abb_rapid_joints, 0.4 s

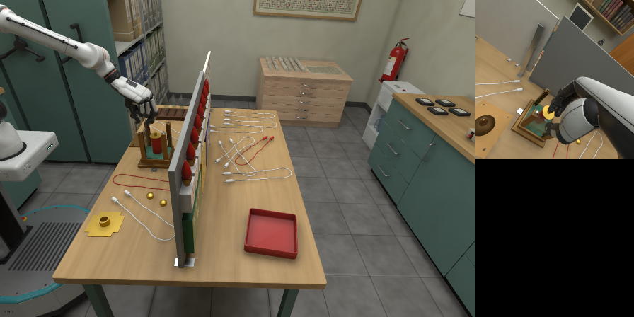R joints -6 4 110 -17 34 4, 646 70 198, 0 0 -100, 100 -1 0, 24, tips 21 44 177, 33 89 178, 9 89 178, -14 57 94, -30 55 85. Torso joints 471. Base. Camera 993 -990 753, 5 82 -57, 100 -2 6
MoveAbsJ [-6.3,3.8,110.3,-17.2,33.8,4.5], vmax, fine, tool0;
g_MoveTo 23.6;
Set_thumb [21.2,44.0,176.6];
Set_index [33.3,88.7,177.7];
Set_middle [8.7,89.0,178.0];
Set_ring [-14.2,56.8,94.3];
Set_little [-30.0,55.4,84.6];
Set_torso [470.6];
Set_base [0.0,0.0,0.0];

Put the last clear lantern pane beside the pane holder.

MoveAbsJ [-5.7,3.9,110.3,-17.2,34.0,3.7], vmax, fine, tool0;
Set_thumb [21.3,43.9,176.5];
Set_middle [9.4,88.8,177.3];
Set_ring [-14.3,56.9,94.1];
Set_little [-29.6,55.3,84.8];
Set_base [0.1,0.1,0.0];
